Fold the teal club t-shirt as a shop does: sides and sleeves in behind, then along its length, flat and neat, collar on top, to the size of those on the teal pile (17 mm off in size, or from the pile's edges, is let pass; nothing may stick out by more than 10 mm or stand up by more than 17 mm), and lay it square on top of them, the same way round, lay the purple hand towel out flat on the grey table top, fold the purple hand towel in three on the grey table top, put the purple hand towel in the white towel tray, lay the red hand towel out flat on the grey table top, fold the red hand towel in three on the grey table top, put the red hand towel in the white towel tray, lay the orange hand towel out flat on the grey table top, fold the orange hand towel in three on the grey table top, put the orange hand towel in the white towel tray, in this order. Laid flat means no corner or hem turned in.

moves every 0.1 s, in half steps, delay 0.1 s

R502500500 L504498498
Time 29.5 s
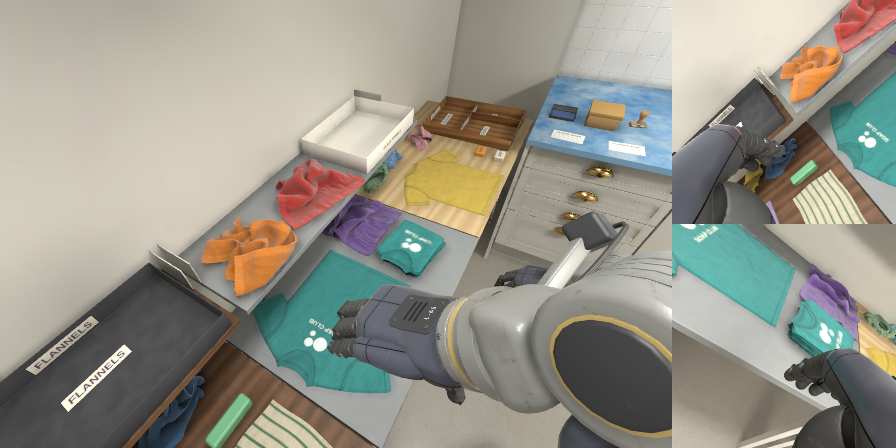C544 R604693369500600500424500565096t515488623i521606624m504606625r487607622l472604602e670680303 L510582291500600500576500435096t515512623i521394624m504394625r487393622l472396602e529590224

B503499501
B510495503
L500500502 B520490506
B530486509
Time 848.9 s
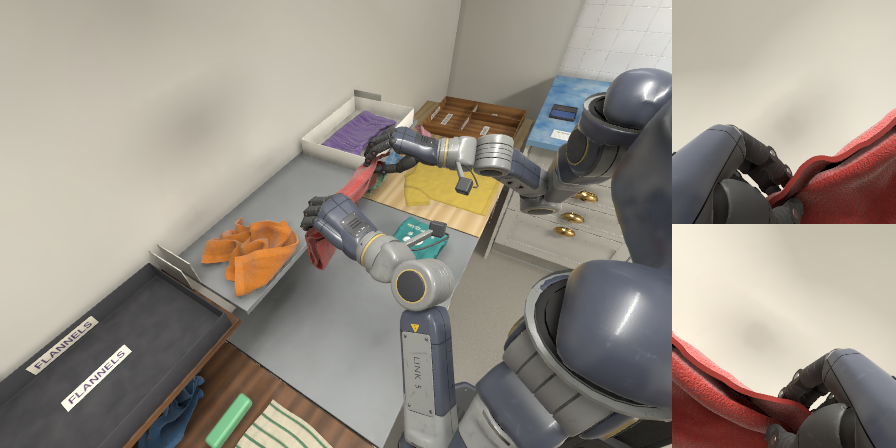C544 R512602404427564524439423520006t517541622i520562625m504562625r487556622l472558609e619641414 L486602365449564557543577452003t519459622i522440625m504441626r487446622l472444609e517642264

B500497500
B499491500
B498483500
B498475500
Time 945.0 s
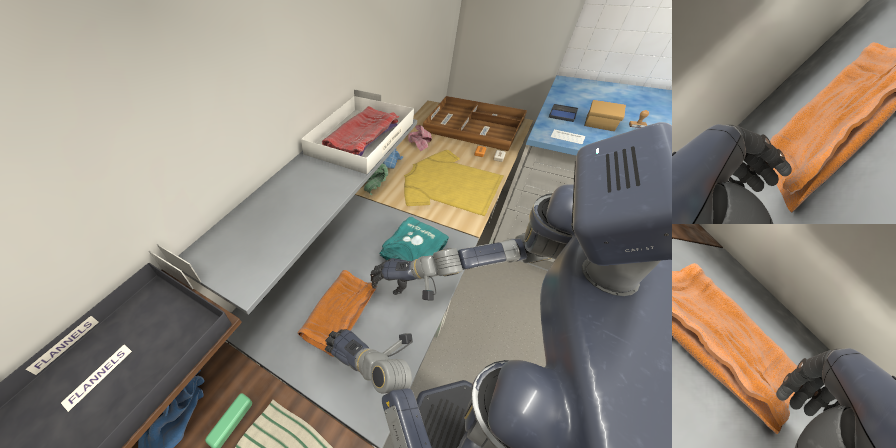C544 R522722405475596508409473531054t514512625i521582625m504582625r487582622l472585609e634693415 L490722355483596520564526428055t515488625i521418626m504418626r488418622l472415610e526694249

L502498500
L502498500
R496500500 L500500502
R478508502498500500500 L492508518498500500500
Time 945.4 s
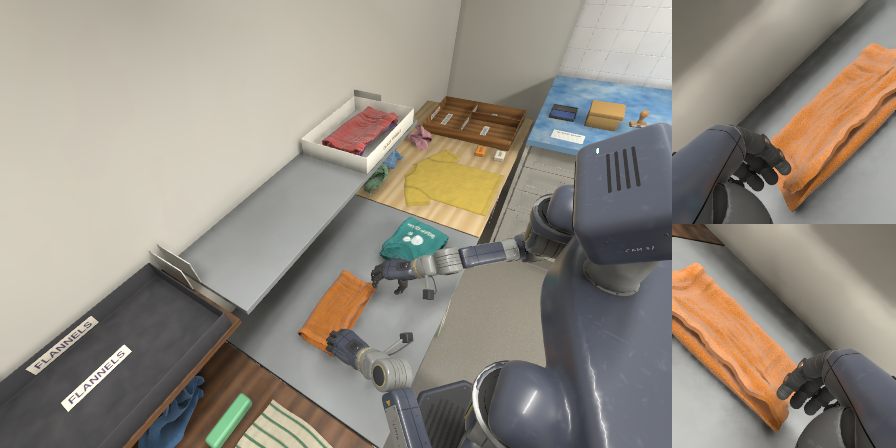C544 R522722405476597509408474531055t514512625i521582625m504582625r487583622l472585609e633694415 L490722355483596520564526428056t515488625i521418626m504418626r488418622l472415610e526695249

R458518504498500496500l500499500 L482518538496500498500i500501500l500501500
R450522508 L478522542496500496500
R454520506500500496500t501500500m500499500r500499500 L480520538496500496500t500499500m500501500r500501500
R466518504498500496500 L486518528
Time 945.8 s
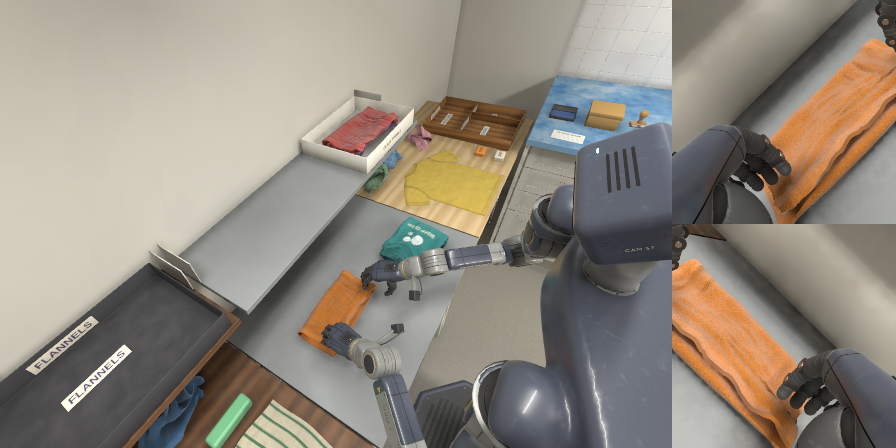C544 R512727406479597507408478531055t515512625i521582625m504582625r487583622l472584609e623698414 L485726364485598517565522427055t515488625i521418626m504418626r488418622l472416610e523699260

R476518504t500501500i500499500m501500500 L488518520498500498500i500501500
R484518506500500500500t500501500 L488518512
R490518508l500499500 L490520508l500501500
R492518508m500499500 L492520506
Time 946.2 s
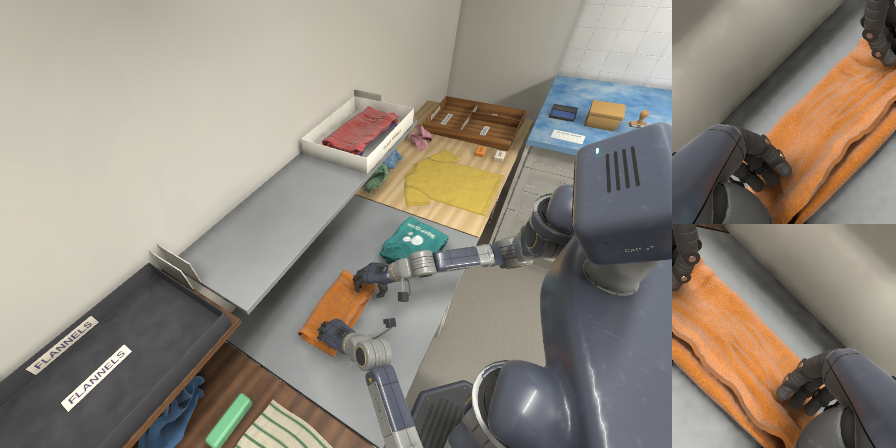C544 R508731408480598506407479531054t515512625i521581625m505582625r487582622l472583609e619698414 L482731367487598515565520427054t515488625i521419626m504419626r488418622l472417610e522700264

R494518504m499500500r500499500 L494518504r500501500
R496514502t500505500i500497500m500499500 L496512502t500499500m500501500
R498510502t500503500m500497500r500497500l500498500 L498508502t500497500i500503500m500503500r500503500l500502500
R498510502t501506500m500499500r500494500l500495500 L496510502502500502500t500495500m500502500r500506500l500506500
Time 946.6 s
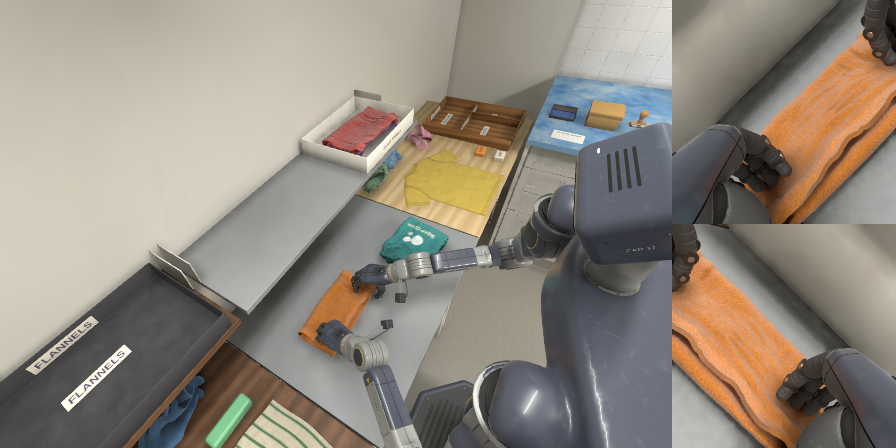C544 R507733408480598506407479531050t515514624i521579625m504580625r487580622l472581609e618699414 L482733368486598516565521427052t515488624i521421626m504421626r488420622l472418610e522700265

R496510502502500502500t501511499i500495500m500497500r500494500l500494500 L496510502502500504500t501489499i500505499m500503499
R496510504502500506500t501517497i500492499m500495499r500495500l500495500 L496510500502500504500t501482498i500508499m500504499r500505500l500504500
R498508504502500506500t501514498r500496500l500496500 L496508500504500504500t501485498m500505499r500503500l500503500
R500504500502500506500t501513497i499491498m500493499r500495500l500495500 L498506500504500504500t501487497i500508499m500506499r500505500l500504500
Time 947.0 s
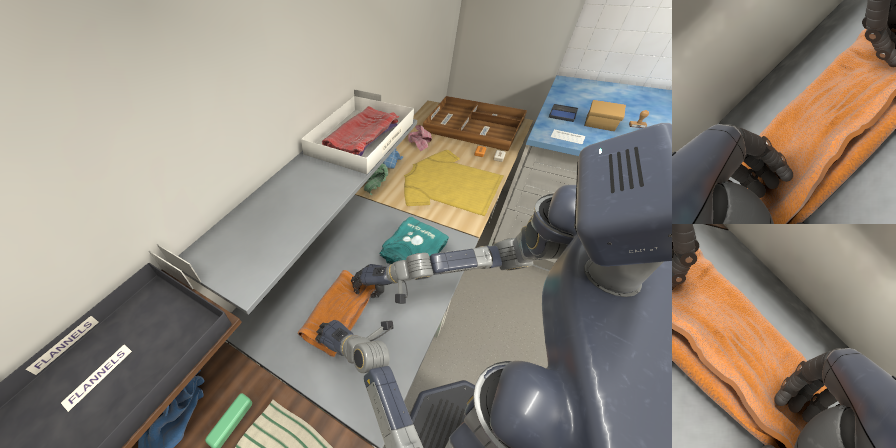C544 R506734409477597507408476530029t516530622i521572625m504575624r487573622l472575609e619699413 L481734368484597518564524427030t516471623i521428625m504425625r488427622l472424610e523701264

Rt501509499i499492499m500494500r500495500l500495500 L500502498504500504500t500491498i499508499m500507499r500506500l500506500
R504500500502500504500t500507499i500493499m500494500r500496500 L502500498504500504500l500505500
R502500500502500506500t500506499i500494499m500495499r500496500l500496500 L502500498504500504500t500495499i500506499m500505500r500504500l500505500
R502500502502502506500t499503500m500495500r500495500l500496500 L500500498504500504500t500498500m500504500r500504500l500504500
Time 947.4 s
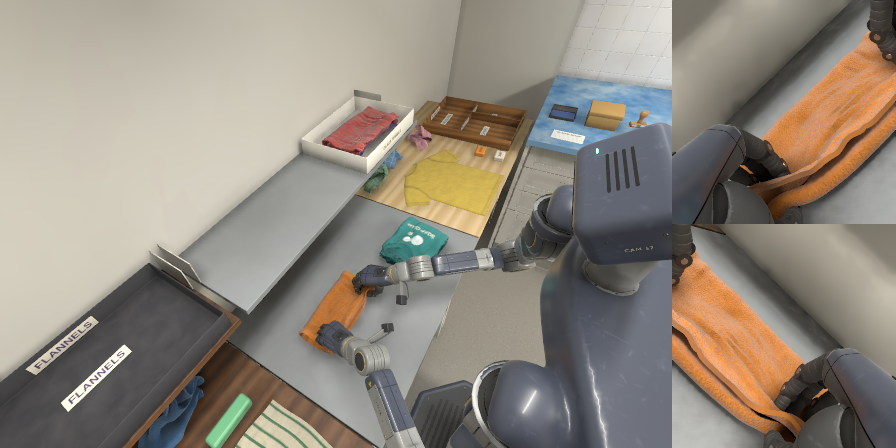C544 R506734409473596508409472530017t517536622i521567624m504569624r487568622l472569609e621700411 L480734369482596521564528428016t516464621i521434624m504431624r488433622l472431610e525701263

R502502502504502506500i500495500l500496500 L500500498506500506500t500497500i500505500m500504500r500504500l500504500
R500502500504500508500m500497500r500496500l501497500 L500500498506500506500t500498500
R502502502502500508500t500504499i500495500m500497500r500497500l501497500 L500500498506500506500t500496499i500505499m500504500r500503500l500503500
R502502502502500508500m500496500r500496500l500497500 L498502498508500506500t500495499i500505499m500504500r500504500l500503500
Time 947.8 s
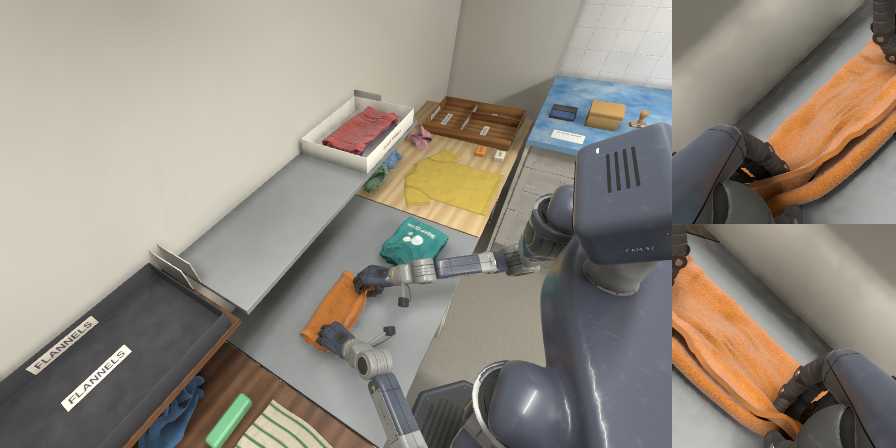C544 R506734409468594510411467530015t516535622i521564625m504567625r487564622l473566609e623701408 L480734369478594525562533429013t516463621i521436624m504434624r488436622l472434610e528702261

R500502502504500508500t500506499i500494499l500497500 L498502498508500506500t500494499i500506499m500504500
R500502502504500508500t500509497i500493498m500495499r500497499 L500500498506498506500t500492498i499507498m500504499l501502500
R502502502502500508500t500508498r500497499l500498500 L500500498504498504500i499507498m500504499r500503500l501502500
Rt499505499i500495499l500498500 L500502500504500502500t500496499i500505499l500502500
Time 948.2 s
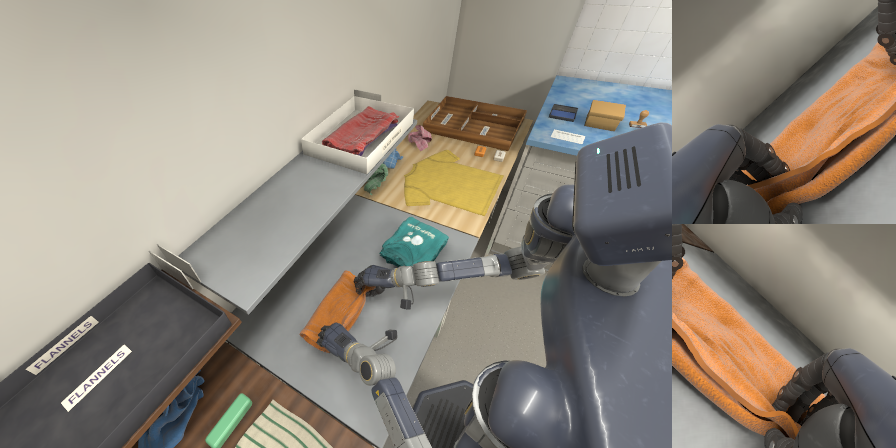C544 R505734409462592512413460529009t517538622i521562624m504563625r487560621l472562609e625701406 L480734369474592530561540431010t517461622i521438624m504437625r488439622l473438610e532702260

R502502500t499501500i500497500m500499500r500498500 Lt499499500i500504500m500502500
Rt499499500r500498500l500498500 L500500498t499501501i500503500l500501500
Rt499501500m500498500r500498500 Lt499499500i500504499m500502500r500502499l500502500
Rt500507498i499494498m500497499 Lt500491498i500507498m501505499r500503499
Rt500512496i499491498m500496499 Lt500488496i500509497m501506498
Rt500512496m500496499r500498500l500499500 Lt500488495r500502500l500501500
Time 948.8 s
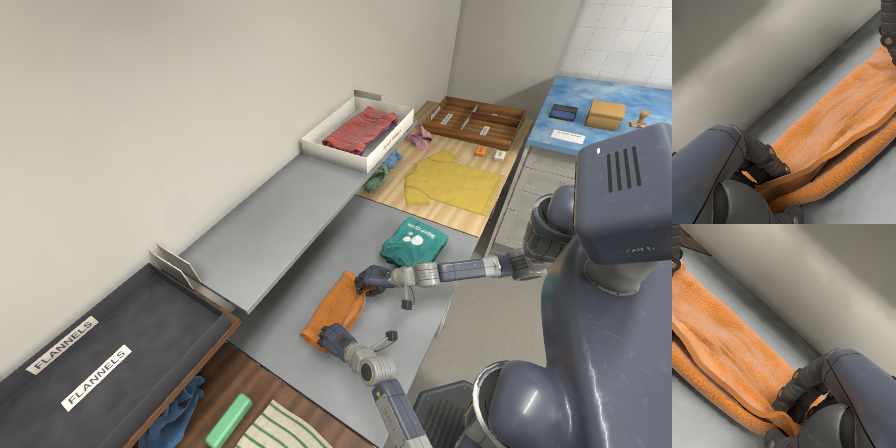C544 R505734409462592512413460529008t516539622i521561625m504562625r487559622l472560609e626702405 L480734369474592530561540432008t517462623i521438625m504438625r488442621l472440610e532702260

Rm500496499 Lt500488495i499510497m500505498r500502500l500501500
Rt501511496i500490497m500495499r500498500l500498500 Lt500488496
Rt501512496r500498500
hold
Ri499489497r500498499l500499500 Lm500506498r500502500l500501500
Rm500495498r500498499
Rt501512495l500499500
Rt501513495m500495498r500498500 Li500510497
hold
Ri500489496
Rl500499500 Lt500487495
hold
R502500502 L500496500
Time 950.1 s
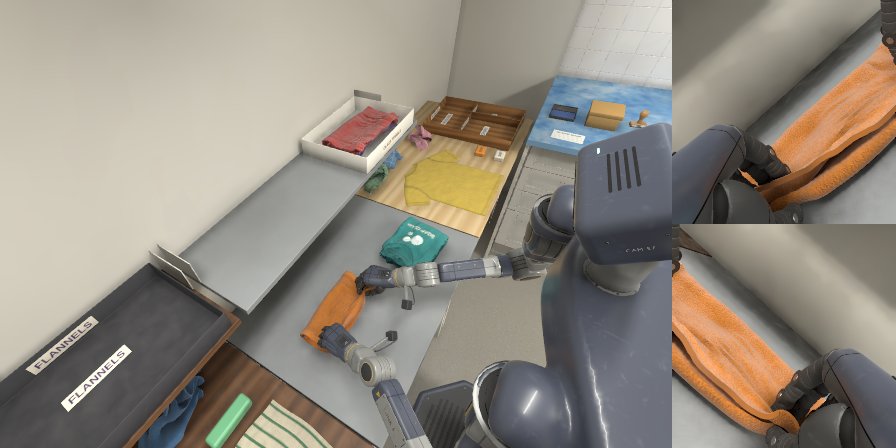C544 R505734409462591512413460529005t516539623i521560625m504559625r487555622l472556609e626702405 L480734369474592530561540432008t517462623i521439625m504439625r487443622l472442610e532702260

R500494502502502500500 L500490500500500502500
R500490502502502502500 L498486500502500502500
R500486504 L496484502502500502500
R498482504500500502500 L496482504502500502500
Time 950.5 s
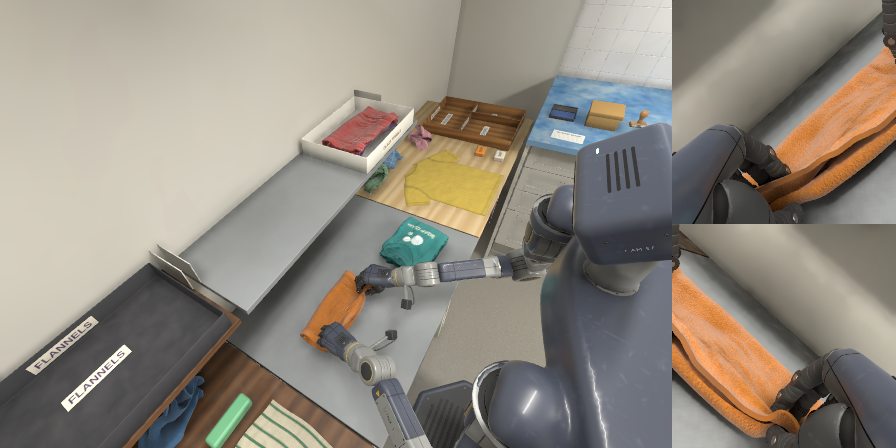C544 R505732410461591513414459529005t516540623i522560625m504559625r487555622l472556609e625702405 L479732369473591531560541432007t517462623i521439625m504440625r487444622l472442610e531702260

R496480502 L498480502502500502500
R496480502502500504500 L496478502502500502500
R496478504 L494478504502500502500
R494476504502500504500 L494476504504500502500
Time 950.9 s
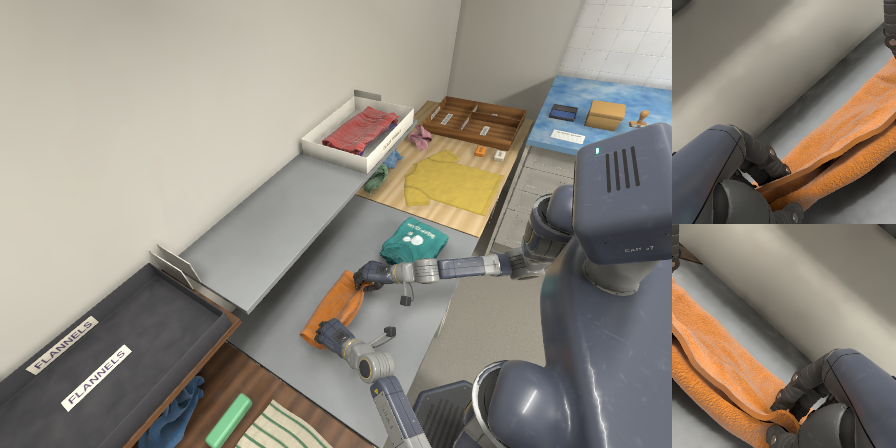C544 R503728411459590514415457529004t516540623i522560625m504559625r487555622l472556609e625702406 L478727370471590532560543432007t517461623i521439625m504440625r487444622l472442610e530702261

R492474504 L494474506504500502500l500501500
R492472506500500504500 L490472506502500502500
R492472506 L490474506502500502500
R496482504502500502500 L494484504502500502500
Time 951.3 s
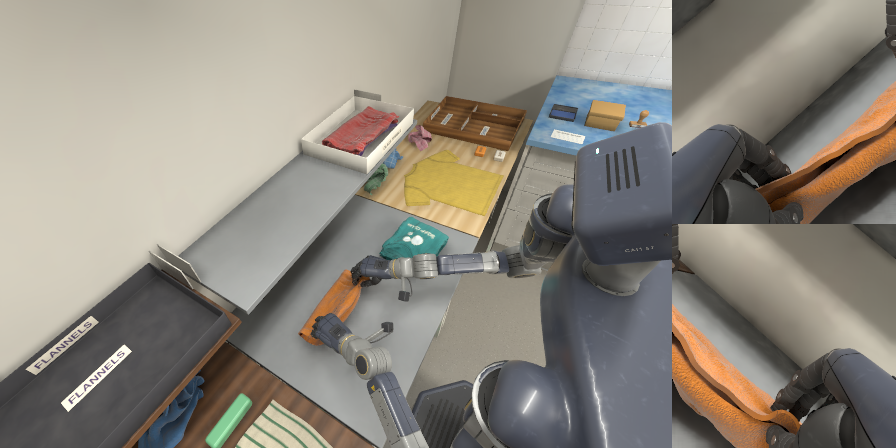C544 R501722412457589514415455529004t516540622i522560625m504559625r487555622l472556609e622701408 L475722372470589534559545433007t517461623i521439625m504440625r487444622l472443610e528702262

R500494500 L500494500
L502498498
hold
hold
R498480502500500502500 L498480500502500502500
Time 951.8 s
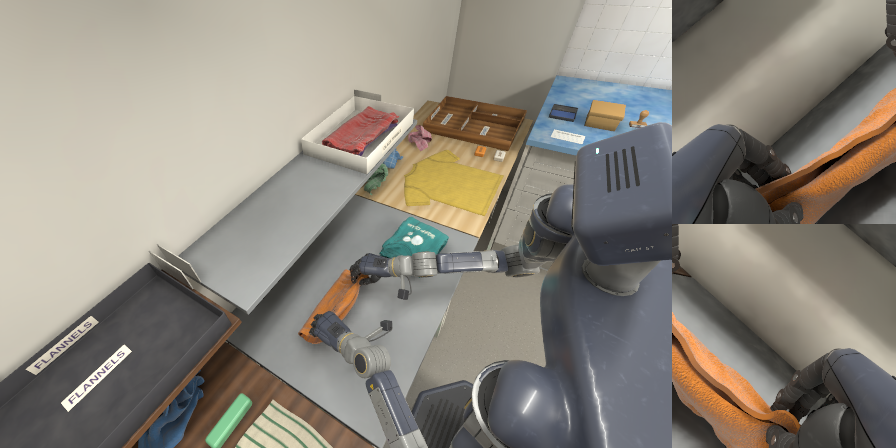C544 R501721412457589515416454528004t516540622i522560625m504559625r487555622l472556609e622701408 L475721372470589534559545433007t517461623i521439625m504440625r487444622l472443610e528702263

R496460504502500506500 L494460502504500504500i499510497
R498452502502500506500 L496450502504500504500
R500450502502500506500 L498450500504500504500
R500448500502500506500e492490520 L500448500506500506500e482492502
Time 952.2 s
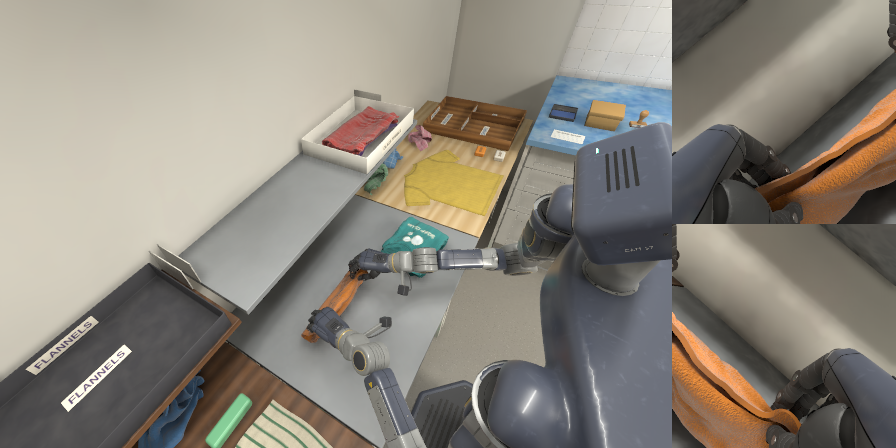C544 R500713413454587515417451528004t516540622i522560625m504559625r487555622l472556609e621700410 L474713373468587536558548435007t517461623i521439625m504440625r487444622l472443610e525701263

R502448498502500506500 L502448498506500506500r500501500
R508446496504500508500 L506448494506500506500
R514446492504500510500 L510446492508500508500
R518444490504500512500 L518442488510500508500
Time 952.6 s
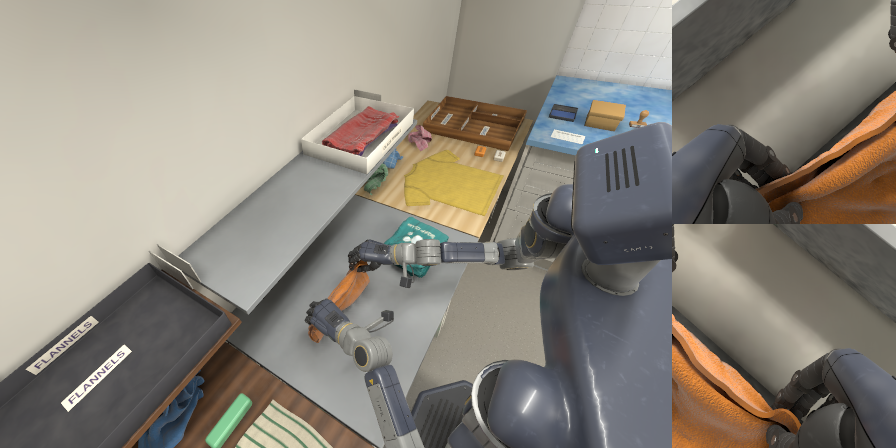C544 R500701413449584517420446527004t516540622i522560625m504559625r487555622l472556609e621699412 L474701373464584540556554437007t517461623i521439625m504440625r487444622l472443610e523700263

R522442486504500512500 L524442484510500508500
R526442484504500512500 L524442482510500508500
R524442484504500512500 L522442484508500508500
R520440486504500510500e500496506 L520440486508500508500
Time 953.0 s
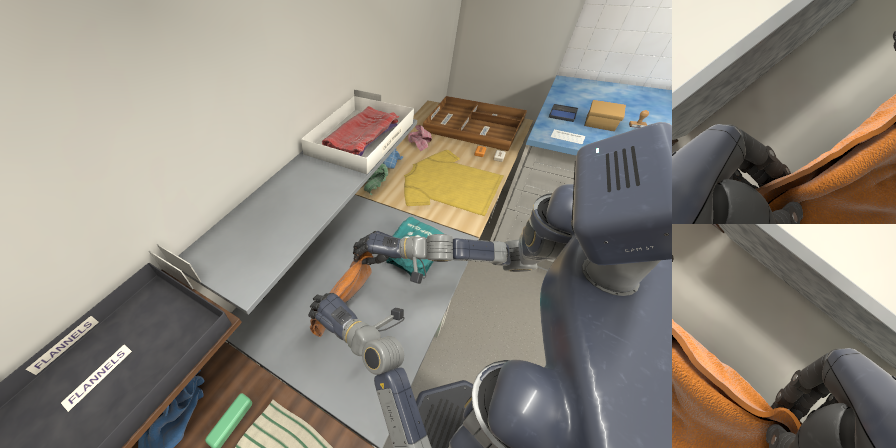C544 R505688410442579519425439525004t516541622i522560625m504559625r487555622l472556609e623700411 L479688370459579546552562441007t517461622i521439625m504440625r487444622l472443610e525700261

R518440488504500508500e492494514 L518440488508500506500
R518440490502500508500e488494516 L516440488506500504500e478494508
R518440490502500508500 L518438488506500506500e472492510
R516438488504500508500 L518438488506500506500e470490514
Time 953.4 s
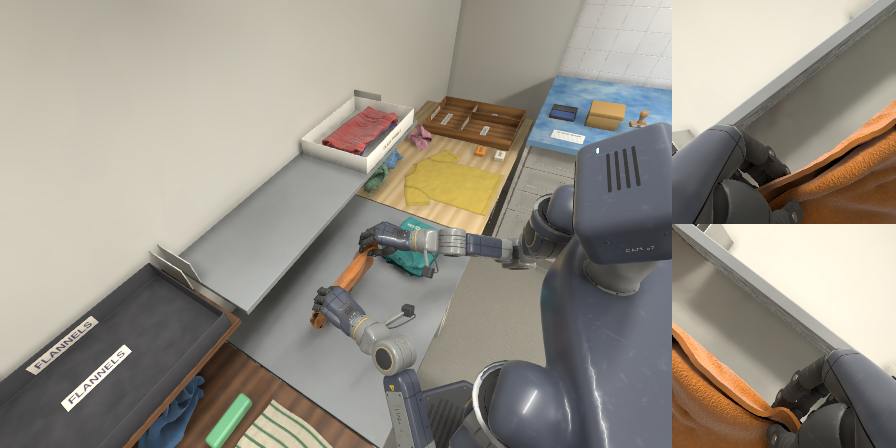C544 R508675408437575521429433524004t516541622i522560625m504560625r487555622l472556609e621698414 L482675367456575550549567444006t517460622i521439626m504440625r487444622l472443610e521699263

R516436490504500508500 L516438488506498506500e466488516
R516438490502500508500 L514438490506500506500
R514442490502500508500 L514440492506500506500
R510462494 L510462494
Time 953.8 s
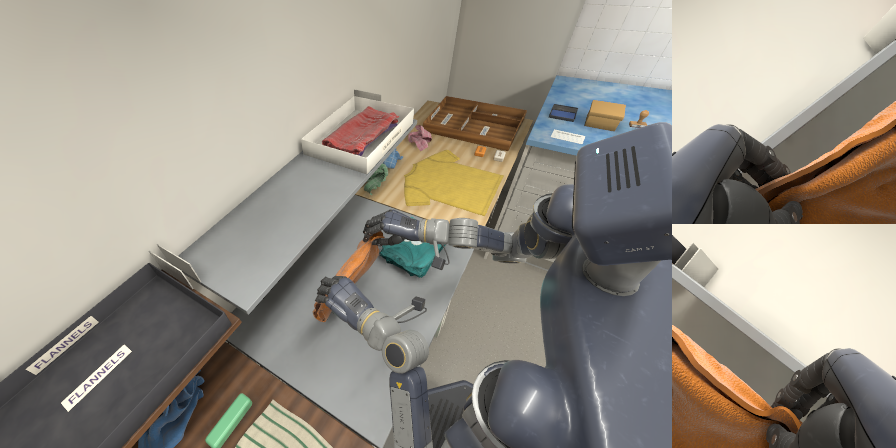C544 R512660405432570523434428522004t516541622i522560625m504560625r487555622l472556609e614695419 L486660365452570553546572448006t517460622i521439626m504439625r487444622l472443610e513696266

hold
L502498498
hold
hold
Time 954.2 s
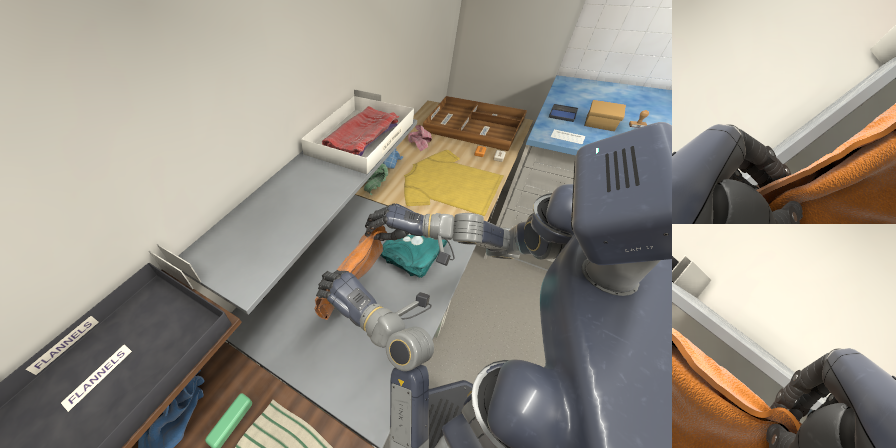C544 R512658405432569523434428522004t516541622i522560625m504560625r487555622l472556609e613695420 L486658365452569554546572448006t517460622i521439626m504439625r487444622l472443610e512695267

hold
hold
hold
hold
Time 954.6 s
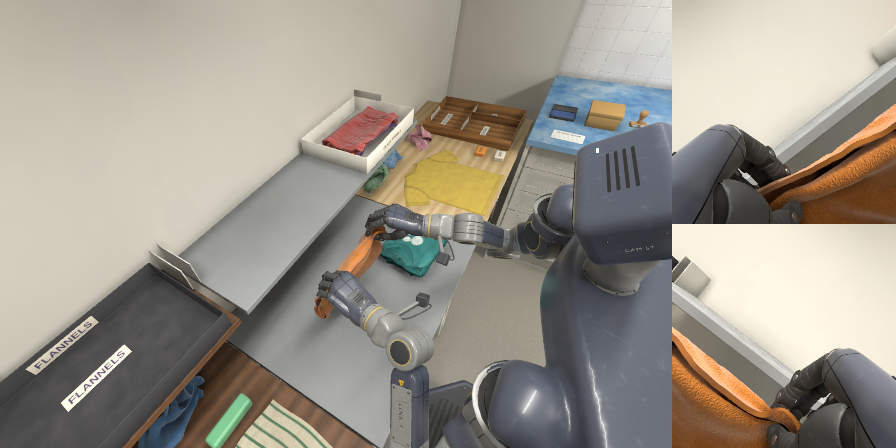C544 R512658405432569523434428522004t516541622i522560625m504560625r487555622l472556609e613695420 L486658365452569554546572448006t517460622i521439626m504439625r487444622l472443610e512695267

hold
hold
hold
hold
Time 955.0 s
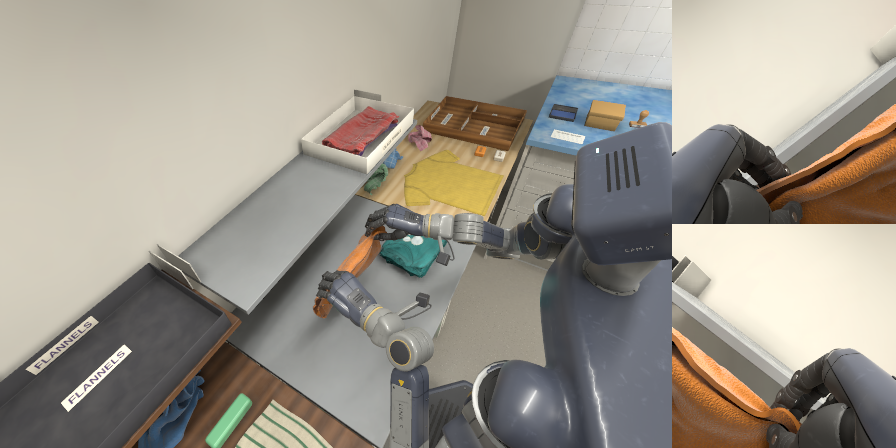C544 R512658405432569523434428522004t516541622i522560625m504560625r487555622l472556609e613695420 L486658365452569554546572448006t517460622i521439626m504439625r487444622l472443610e512696267

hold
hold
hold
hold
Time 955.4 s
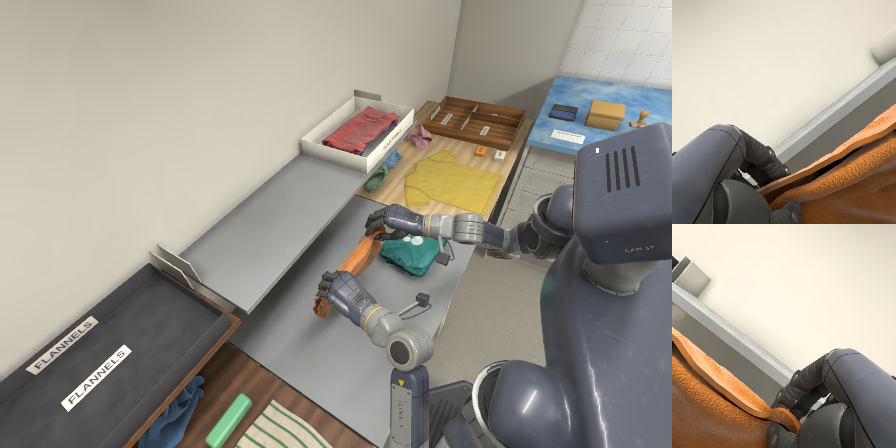C544 R512658405432569523434428522004t516541622i522560625m504560625r487555622l472556609e613695420 L486658365452569554546572448006t517460622i521439626m504439625r487444622l472443610e512696267

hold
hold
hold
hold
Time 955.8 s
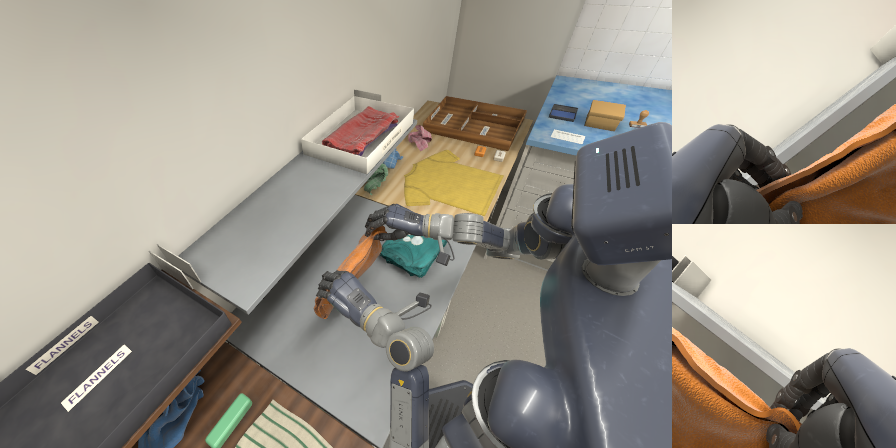C544 R512658405432569523434428522004t516541622i522560625m504560625r487555622l472556609e613695420 L486658365452569554546572448006t517460622i521439626m504439625r487444622l472443610e512696267

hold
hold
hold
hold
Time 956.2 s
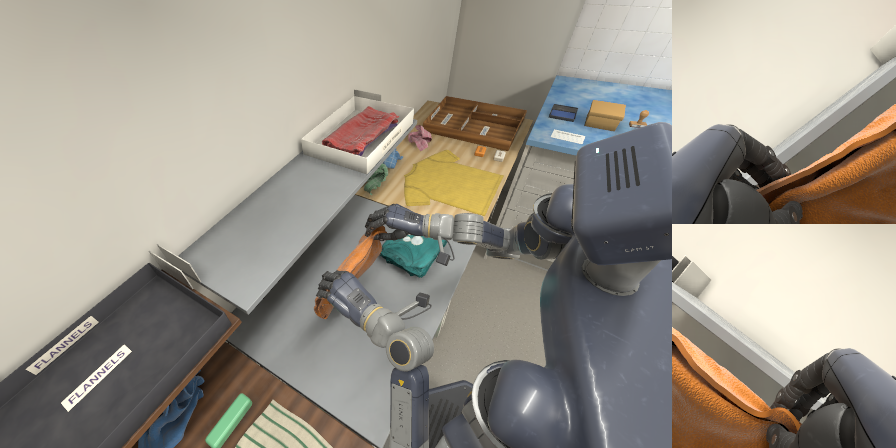C544 R512658405432569523434428522004t516541622i522560625m504560625r487555622l472556609e613695420 L486658365452569554546572448006t517460622i521439626m504439625r487444622l472443610e512696267

R502496498 L502496498
R502488498e500488502 L502488498e500490498
R502478498e502478502 L502478498e502480498
R502468498e502468500 L502468498e504470498
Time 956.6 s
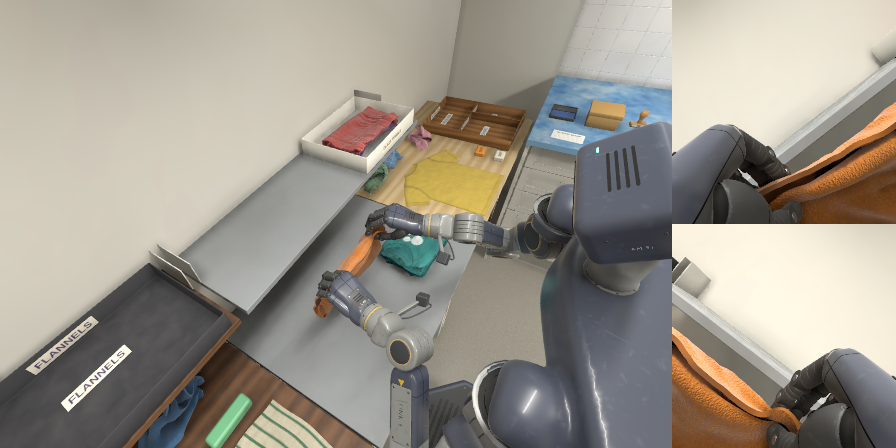C544 R512657405432569523434428522004t516541622i522560625m504560625r487555622l472556609e613692421 L486657365452569554546572448006t517460622i521439626m504439625r487444622l472443610e511693267

R502460498e502462500 L502460498e502462498
R502452500e498456502 L502452498e496456502
R502446500e490452510 L502446500e486450506
R502448500e490452508 L502448500e488452504
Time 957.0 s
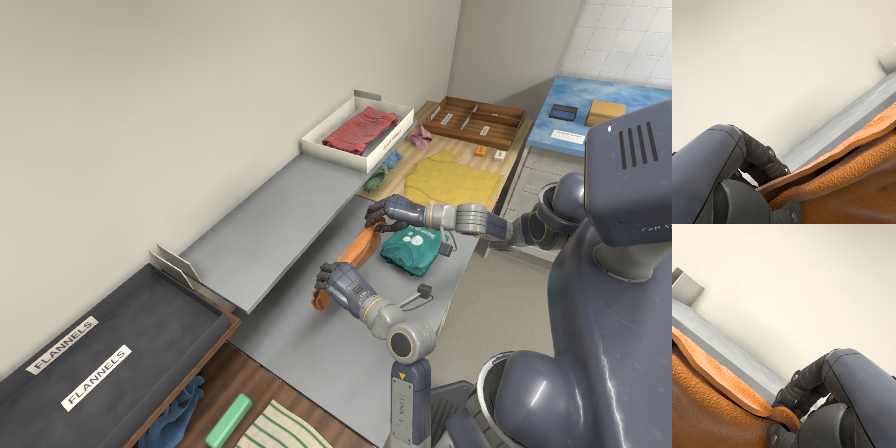C544 R512646405432569523434428522004t516541622i522560625m504560625r487555622l472556609e612682422 L486646365452569554546572448006t517460622i521439626m504439625r487444622l472443610e510683268

R502456498e498458502 L502456500e500458500
R502458498e502460498 L502460498e504460498
R504458498e502460498 L502458498e502460498
R502456498e500458500 L502456498502500500500e500458500
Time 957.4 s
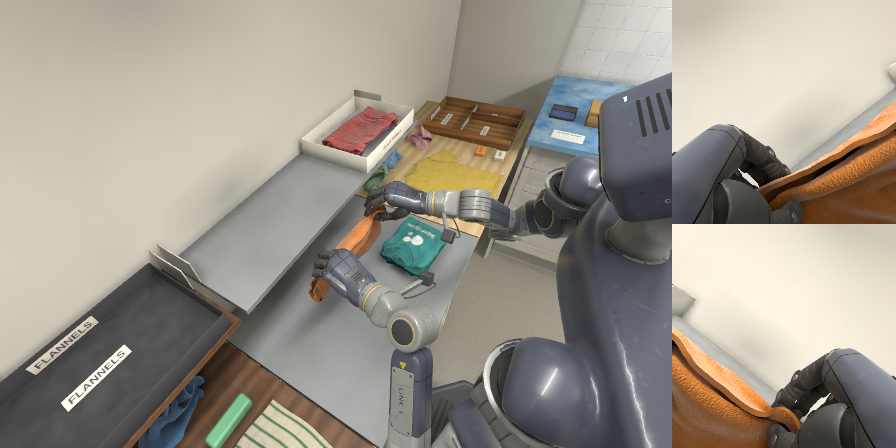C544 R512636405432569523434428522004t516541622i522560625m504560625r487555622l472556609e611673422 L486636365452569554546572448006t517460622i521439626m504439625r487444622l472443610e510674268

R502456500e498458502 L502456498e498458500
R502460500e500460500 L502458498e500460500
R502462498e504462498 L502462498e502462500
R502460498e500460500 L502460498e500462500
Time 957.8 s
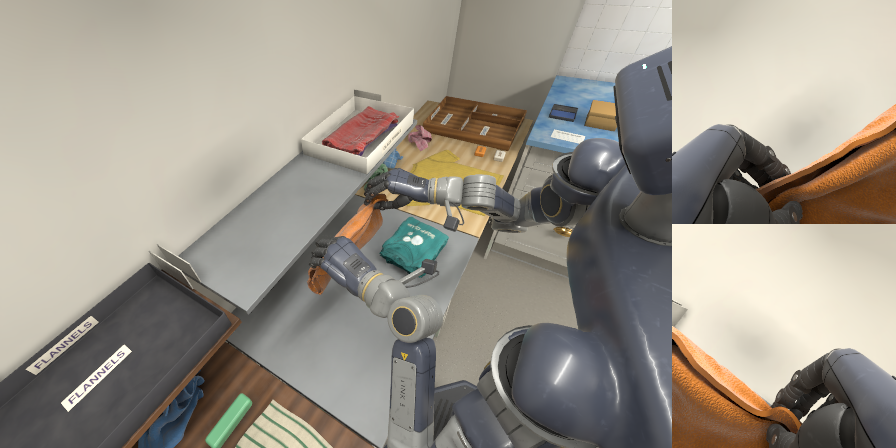C544 R512628405432570523434428522004t516541622i522560625m504560625r487555622l472556609e611664422 L486628365452569554546572448006t517460622i521439626m504439625r487444622l472443610e510665268

R502460498e500462500 L502460498e500462502
R502462498e502462498 L502462498e502462500
R502460500e502462498 L502462498e502462500
R502458500e500462500 L502460498e500460502
